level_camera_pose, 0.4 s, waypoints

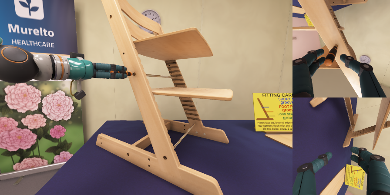R 422 142 247, -17 49 85, -11 -87 48, 46, tips 0 -32 145, 12 31 147, -12 32 146. L -115 -36 428, 61 -1 79, -79 -9 61, 37, tips 0 5 144, 12 -51 147, -12 -47 147. Base. Head 5 7. Camera 363, 0 13 99, 100 0 0
R605535312483549585489413548046t500500500i500500500m500500500 L471491357561499579421491561037t500500500i500500500m500500500 B500500500 E500500

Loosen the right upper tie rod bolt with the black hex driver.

L471491357561499579421491561000t500457487i500540509m500535508
